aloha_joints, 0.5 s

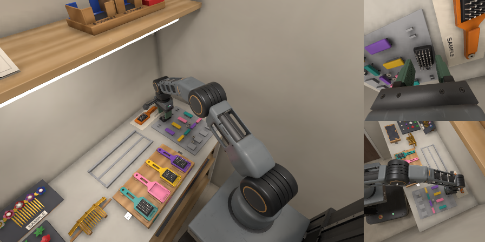R joints 12 61 58 0 61 -99, 652 -125 61, 1 0 -100, 100 -5 1, 48. Torso joints 493. Base. Camera 89 321 759, 47 -49 -73, -71 -70 1
[0.208, 1.064, 1.005, -0.001, 1.066, -1.725, 0.51, 0.493, 0.000, 0.000, 0.000]

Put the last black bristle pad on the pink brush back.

[0.207, 1.097, 1.001, -0.001, 1.038, -1.724, 0.51, 0.493, 0.000, 0.000, 0.000]
